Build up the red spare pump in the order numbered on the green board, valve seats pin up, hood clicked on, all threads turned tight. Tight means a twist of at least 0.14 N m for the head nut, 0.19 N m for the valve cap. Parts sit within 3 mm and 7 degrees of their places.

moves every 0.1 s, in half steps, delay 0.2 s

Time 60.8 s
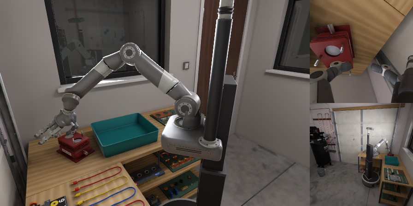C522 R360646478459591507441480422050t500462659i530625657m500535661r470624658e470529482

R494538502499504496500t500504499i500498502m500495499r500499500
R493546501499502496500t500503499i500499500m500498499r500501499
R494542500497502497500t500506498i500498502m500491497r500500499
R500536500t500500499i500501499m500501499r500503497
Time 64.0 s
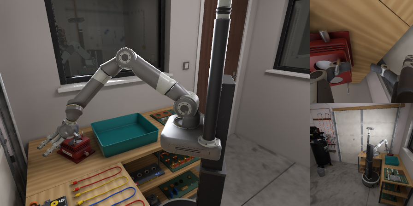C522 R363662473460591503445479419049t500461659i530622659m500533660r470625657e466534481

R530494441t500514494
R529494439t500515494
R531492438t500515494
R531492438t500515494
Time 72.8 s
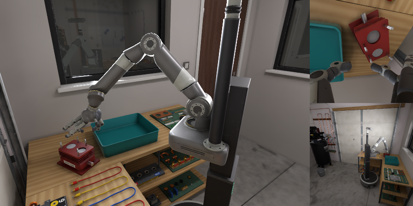C522 R398644491465592516421480442049t500462659i530622659m500535662r470625657e496517479

R497500497 B501500491
B506500480
B509500461
R502500506 B511500447
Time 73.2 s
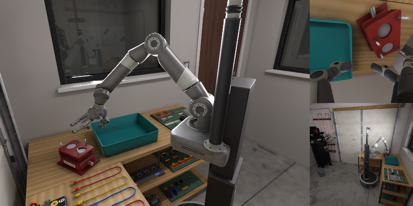C522 R402644499466592518418480446049t500462659i530622659m500535662r470625657e502517482

B513500439
R501500501 B514499437
B513499440
B511500450
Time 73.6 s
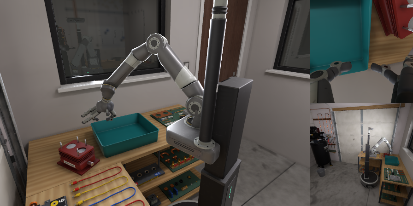C522 R409644530470592524410480461049t500462659i530622659m500535662r470625657e504517495

B508500463
B504500480
R499500496
R498498494
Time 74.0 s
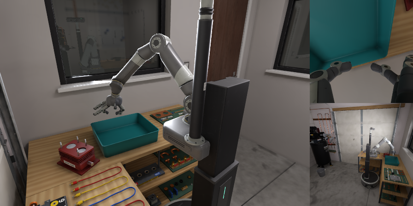C522 R419644556473592527405480474049t500462659i530622659m500535662r470625657e509517509

hold
hold
hold
hold
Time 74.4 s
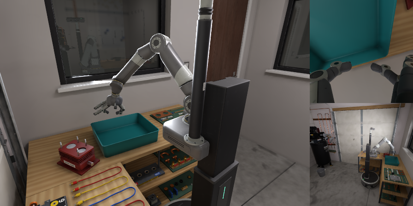C522 R419644555473592528405480474049t500462659i530622659m500535662r470625657e509517509

R526504523499498499500t500501499i500502498
R551508548496496496500t500505498i500501499m500492498r500498502
R567510566493494495500t500502498i500502498m500498498r500501500
R571512571493494495500t500507498i500501499m500490497r500497503
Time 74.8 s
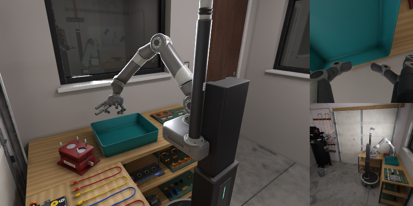C522 R423645559474593527406481473049t500463659i530622660m500535662r470625657e510517510

R572514569493494495500t500499500i500505496m500502500r500500499
R572512569495492494500t500499500
R574512571493492493500i500503497r500503497
R574514571493494493500i500501499r500503497
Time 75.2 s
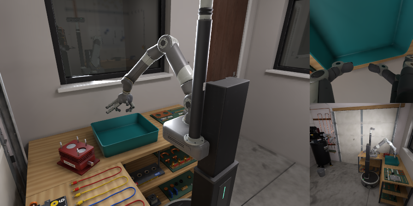C522 R438648574476595521406484469039t500467657i530623659m500529660r470622660e520519522

R572514572495494494500m500501500r500503497
R572512569495494494500r500503497
R574512571495494494500r500503497
R574514571495492494500r500503497
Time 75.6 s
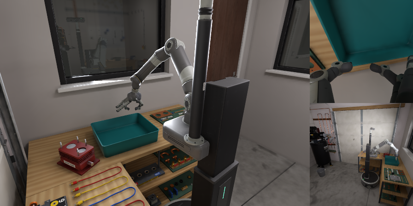C522 R455651590481597516407487464044t500465657i530625657m500533660r470620661e531523532

R572514572493492493500
R572512572493494493500r500503497
R572512569496494493500r500503497
R572512569496494493500r500503497
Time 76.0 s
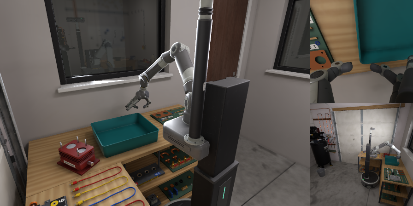C522 R471653606485598510409490460044t500465657i530625657m500533660r470618663e540530541

R572512569496494493500r500504496
R574514571496492493500
R572514572496492493500r500506495
R571512571496494493500
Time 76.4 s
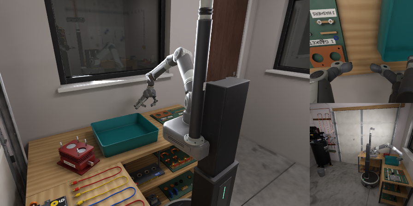C522 R488656622490599506411493455044t500465658i530625657m500533660r470615665e546538548

R571512571498492491500
R571514568498492491500r500505496
R566514562499494493500r500505496
R558510556498494494500r500505496
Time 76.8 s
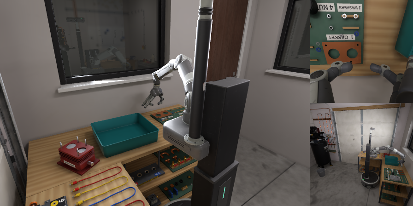C522 R504659638495600502414497449044t500465658i530625657m500533660r470618663e549550555

R544506544498496494500r500504496
R529506530500498494500r500503497
R515504516
R504500504
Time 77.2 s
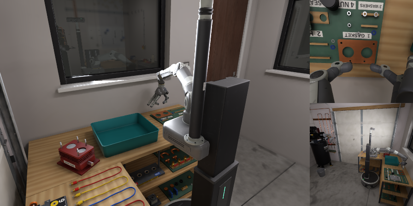C522 R516661649499600499416499446044t500465658i530625657m500533660r470623659e548564559

hold
hold
R500534500
R501568501500498500500
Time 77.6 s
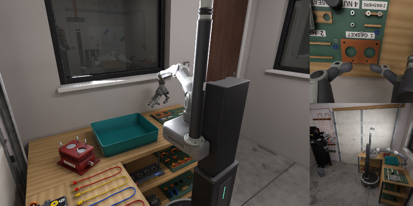C522 R517662650500600500416500446044t500465658i530625657m500533660r470624657e547566560

R501590501
R501590501
R503578500
R501560501
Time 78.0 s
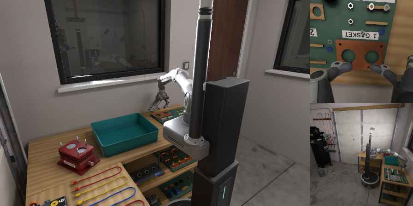C522 R517677650500600499416500445044t500465658i530625657m500533660r470624657e546574561

R501540501
R500526500
R500512500
hold
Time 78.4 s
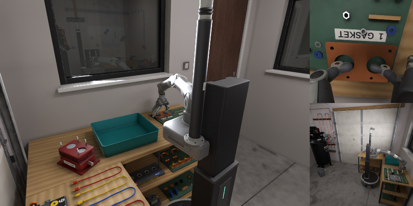C522 R517689651500600500416500445044t500465658i530625657m500533660r470624657e545585562

hold
Rt500506501m500495500
hold
Rt500506500m500495500
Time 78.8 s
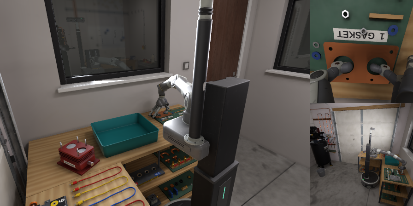C522 R517690651500600500416500445044t500465658i530625657m500533660r470624657e545586562

Rt500504500m500495500
Rt500499500m500495500
Rm500495500
Rm500495500
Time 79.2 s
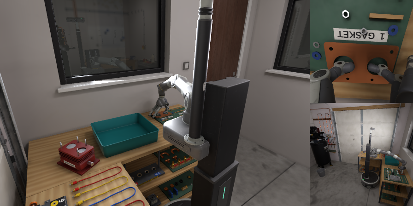C522 R518690651500600500416500445032t500471658i530625657m500526660r470624657e545586562

Rm500498500
Rt500504498i500498502m500495497r500498502
Rt500507497i500493506m500490495r500493506
Rt500510496m500486493
Rt500506498i500493506m500491496r500492506
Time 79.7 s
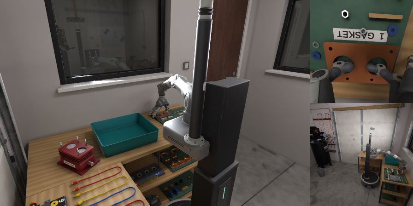C522 R517690651500600500416500445030t500469658i530625657m500523660r470624657e545586562

Rt500504500i500492506m500495499r500492506
Rt500501500i500494504m500498500r500492506
Ri500499500r500495504
Rt500501500i500499500r500499501
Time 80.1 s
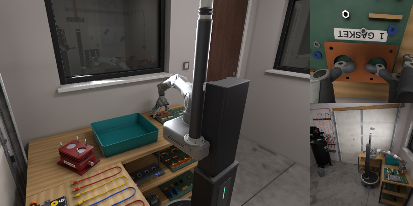C522 R517689651500600500416500445023t500473657i530616664m500520658r470615665e545585562

R500500500
R500492500i500499500r500503498
R499484499e514490501
R500472500i500501499r500503498e510484502
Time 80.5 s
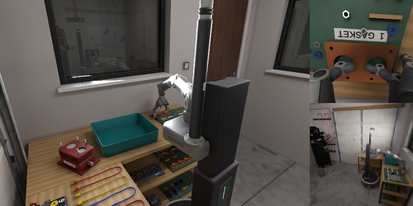C522 R517689651500600500416500445023t500473657i530612666m500520659r470611668e545586562

R503454500m500498499r500503498
R499436499i500501500r500503498
R499420499i500501500r500503497
R500412500
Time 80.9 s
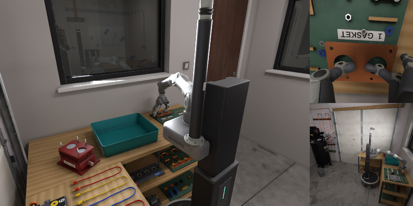C522 R518684651500600500416500445023t500473657i530612666m500519659r470615665e547581562

R500420500
R500432500
R500448500
R500462500
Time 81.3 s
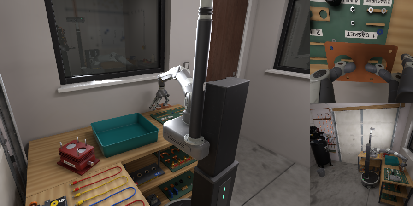C522 R517666651500600500416500445023t500473657i530614666m500519659r470613667e548569561

R501480499
hold
R500498500
hold
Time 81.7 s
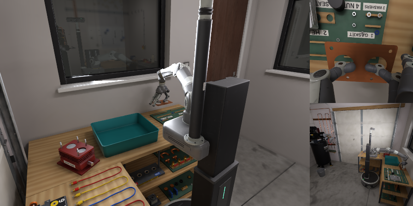C522 R517658651500600500416500445023t500473657i530614666m500519659r470613667e548565560

B500500501
B496500509
B489500525
R496496496 B481499543
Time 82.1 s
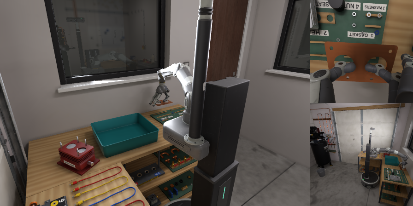C522 R517658651500600500416500445023t500473657i530614666m500519659r470613667e547565560

B476499557
B474498562
R500498500 B474498561
B477499554
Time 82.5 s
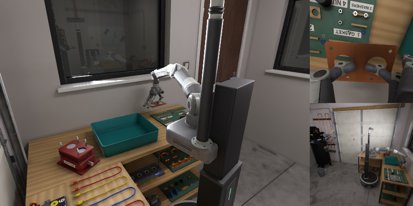C522 R499658638500600500423500436023t500473657i530613666m500519659r470612667e540565551

R503498500 B482499542
B488499528
R503498503 B496500512
R504498504 B504500511
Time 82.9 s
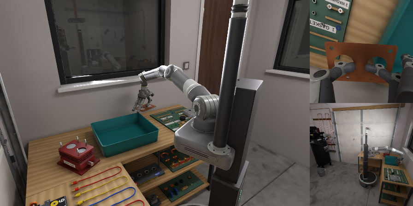C522 R476657616500600500435500424023t500473657i530613666m500519659r470612667e531565538

B512500525
R495500497 B519500543
R492498494 B525501556
R495498497 B527501563
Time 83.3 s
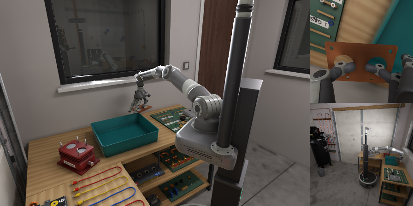C522 R467657612500600500440500420023t500473658i530613666m500519659r470612667e525565536

B527501563
R501498499 B525501556
B520501547
B513500531
